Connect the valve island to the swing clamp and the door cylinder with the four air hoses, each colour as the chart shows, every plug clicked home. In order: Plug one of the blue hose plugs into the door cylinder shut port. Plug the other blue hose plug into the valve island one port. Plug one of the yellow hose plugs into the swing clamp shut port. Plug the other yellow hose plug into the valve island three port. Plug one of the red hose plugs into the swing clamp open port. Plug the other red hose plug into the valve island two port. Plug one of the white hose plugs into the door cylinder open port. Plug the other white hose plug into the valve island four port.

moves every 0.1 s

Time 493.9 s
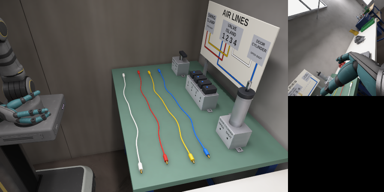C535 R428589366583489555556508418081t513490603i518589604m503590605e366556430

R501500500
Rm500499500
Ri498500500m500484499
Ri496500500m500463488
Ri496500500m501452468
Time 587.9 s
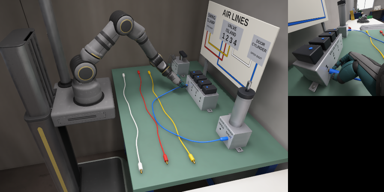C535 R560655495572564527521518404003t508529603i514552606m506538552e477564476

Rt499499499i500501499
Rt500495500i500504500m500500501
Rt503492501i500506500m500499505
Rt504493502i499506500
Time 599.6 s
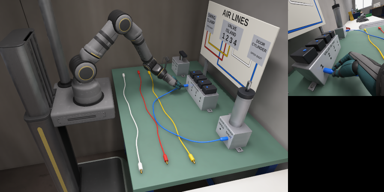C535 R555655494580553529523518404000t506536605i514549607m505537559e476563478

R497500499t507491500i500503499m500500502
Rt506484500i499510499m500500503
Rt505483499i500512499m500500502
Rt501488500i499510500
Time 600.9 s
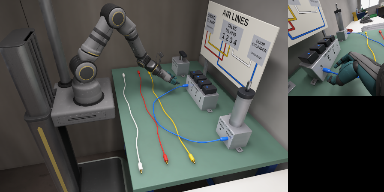C535 R546647496577552536533516407018t513518605i512560605m505537562e468555475

R476487516497480499500
R478490517497479499500
R480494518497478499500
R481496519497478499500
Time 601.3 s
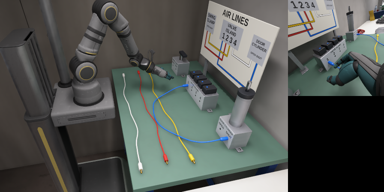C535 R538643502566553552555512418018t513518605i512560605m505537562e461550472

R483498519497478499500
R485498520498478499500
R487500520498478499500
R488501520497478499500
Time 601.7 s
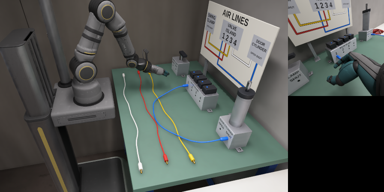C535 R531643510551554567576508435018t513518605i512560605m505537562e459549470

R488502520497478498500
R488502520497478499500
R487504520497478499500
R487504520497478499500
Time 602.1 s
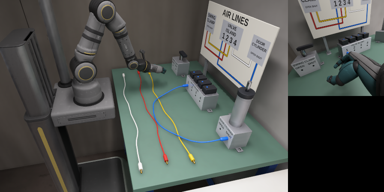C535 R526644518533557576590505457018t513518605i512560605m505537562e460549468

R485506520498478499500
R485507520498478499500
R484508520498479499500
R485510521497479499500
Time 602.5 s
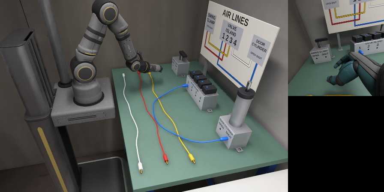C535 R520646526513559580598502483018t513518605i512560605m505537562e463550468

R484512522497478499500
R486514523497479499500
R488517523498481499500
R490518522498484499500
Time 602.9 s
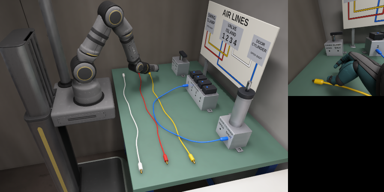C535 R514651534493562578600501508018t513518605i512560605m505537562e469554469

R493518519499489499500
R495517515
R497512509500498500500
hold
